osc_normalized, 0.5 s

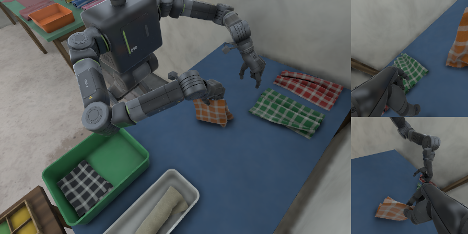R 479 -14 152, 0 8 -100, 0 100 8, 0, tips 15 35 124, 17 51 125, 6 44 65, -10 42 57, -22 41 52. L 529 226 101, -1 0 -100, -99 17 0, 47, tips 15 -4 124, 15 -90 125, 6 -44 74, -10 -40 66, -22 -39 60. Base. Camera 778 -454 740, -48 39 -79, 74 66 -12

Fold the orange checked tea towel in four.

[0.000, -0.363, -0.254, 0.155, 0.004, -0.001, 1.00, 0.000, 0.000, 0.000, 0.000, 0.000, 0.000, 0.000, 0.000, 0.000, 0.000, 0.000, 0.000, 0.000, 0.000, 0.000, 0.000, 0.000, 0.000, 0.000, 0.000, 0.000, 0.01, 0.000, 0.000, 0.000, 0.000, 0.000, 0.000, 0.000, 0.000, 0.000, 0.000, 0.000, 0.000, 0.000, 0.000, 0.000, 0.000, 0.000, 0.000]
